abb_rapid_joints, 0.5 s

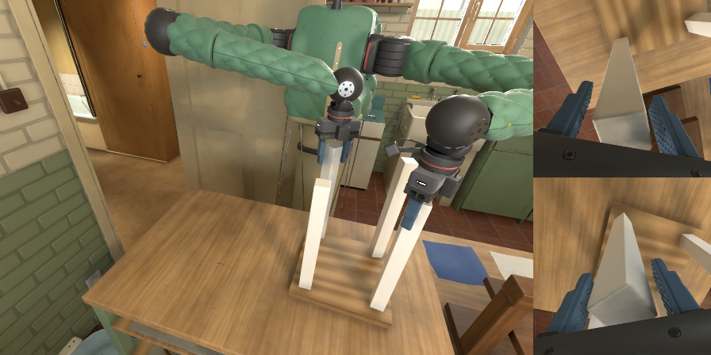R joints 98 14 -101 118 -88 79 -112, 542 155 349, 0 0 -100, -57 82 0, 60. L joints 87 63 -89 111 88 -89 113, 723 373 350, 0 0 -100, -91 41 0, 60. Torso joints 930. Camera 1242 252 700, -78 -34 -53, -41 91 3
T_ROB_R: MoveAbsJ [98.1,13.8,-100.5,117.5,-87.6,78.8,-111.7], vmax, fine, tool0;
T_ROB_R: g_MoveTo 59.9;
T_ROB_L: MoveAbsJ [87.3,63.4,-89.2,110.9,87.9,-88.8,113.1], vmax, fine, tool0;
T_ROB_L: g_MoveTo 59.9;
Set_torso [930.0];

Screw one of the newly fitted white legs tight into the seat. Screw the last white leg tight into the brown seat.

T_ROB_R: MoveAbsJ [97.7,13.8,-100.1,117.4,-87.8,79.3,-136.0], vmax, fine, tool0;
T_ROB_R: g_MoveTo 19.9;
T_ROB_L: MoveAbsJ [86.9,63.4,-88.7,110.8,87.9,-88.9,137.2], vmax, fine, tool0;
T_ROB_L: g_MoveTo 11.8;
